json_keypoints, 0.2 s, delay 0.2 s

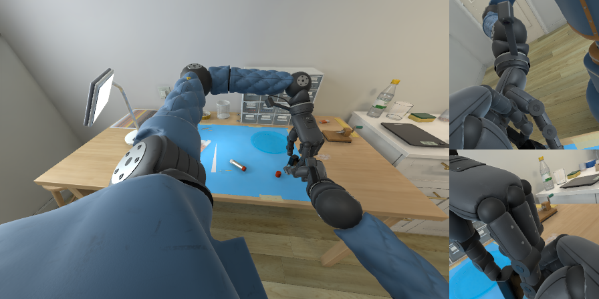R 477 351 113, -15 83 -54, 98 18 0, 23, tips 17 28 123, 25 67 125, 6 67 125, -14 42 56. L 482 354 150, -1 0 -100, 3 100 0, 24, tips 17 -18 123, 26 -75 125, 6 -44 75, -13 -40 67. Camera 152 84 472, 24 74 -62, 95 -31 0
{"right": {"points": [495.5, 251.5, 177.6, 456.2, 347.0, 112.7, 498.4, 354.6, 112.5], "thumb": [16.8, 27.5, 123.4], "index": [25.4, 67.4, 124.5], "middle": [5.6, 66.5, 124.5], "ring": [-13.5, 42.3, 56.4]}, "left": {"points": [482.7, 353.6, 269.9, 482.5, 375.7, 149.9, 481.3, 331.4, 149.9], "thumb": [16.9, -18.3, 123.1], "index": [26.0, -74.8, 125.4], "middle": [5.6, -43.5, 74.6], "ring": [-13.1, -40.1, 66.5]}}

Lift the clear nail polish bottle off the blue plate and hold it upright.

{"right": {"points": [495.8, 251.2, 178.1, 463.7, 348.0, 113.2, 491.7, 353.1, 113.2], "thumb": [22.4, 66.6, 105.3], "index": [23.4, 45.5, 116.4], "middle": [5.6, 45.6, 115.3], "ring": [-13.5, 42.8, 56.4]}, "left": {"points": [480.1, 350.2, 270.3, 494.0, 367.6, 150.3, 466.0, 333.5, 150.3], "thumb": [17.1, -18.1, 123.1], "index": [26.0, -73.8, 124.4], "middle": [5.6, -44.1, 74.1], "ring": [-13.4, -39.9, 65.7]}}
